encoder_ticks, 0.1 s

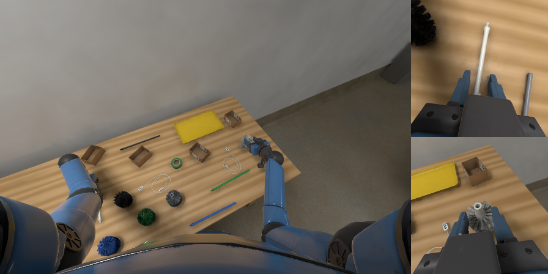R joints 14 3 85 39 -42 -48, 622 -255 938, 81 23 -54, 28 -96 0, 46. L joints 48 31 44 -11 -104 158, 329 549 864, -45 -22 -86, -43 90 0, 36. Torso joints 801. Base. Head 0 55. Camera 103 0 1716, 57 0 -82, 0 -100 0
2209,2084,3020,2491,1565,1497,46,2589,2404,2549,1923,870,3847,36,801,0,0,2048,2047,2674

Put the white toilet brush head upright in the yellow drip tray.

2201,2099,2999,2488,1574,1500,46,2590,2404,2535,1923,886,3849,36,801,0,0,2048,2046,2674
